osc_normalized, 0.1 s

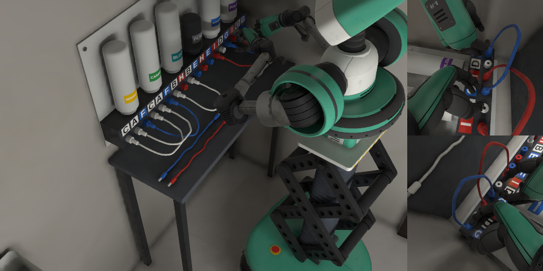R 557 -314 164, 77 -46 -44, 32 88 -35, 22, tips 15 29 124, 24 67 125, 6 65 126, -10 41 66, -21 39 59. L 561 -162 156, 75 16 -64, -49 78 -39, 24, tips 15 -28 125, 24 -67 125, 6 -66 125, -10 -40 66, -21 -39 59. Base. Camera -390 1026 1241, 48 -49 -73, -73 -68 -3

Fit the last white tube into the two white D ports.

[-0.133, -0.012, 0.002, 0.111, 0.041, -0.125, 0.53, 0.000, 0.000, 0.000, -0.004, -0.010, 0.002, 0.000, 0.000, 0.000, 0.000, 0.000, 0.000, 0.000, 0.000, 0.000, -0.093, 0.062, 0.005, -0.052, 0.071, 0.101, 0.52, 0.000, 0.000, 0.000, 0.000, 0.000, 0.000, 0.000, 0.000, 0.000, 0.000, 0.000, 0.000, 0.000, 0.000, 0.000, -0.002, -0.001, -0.001]
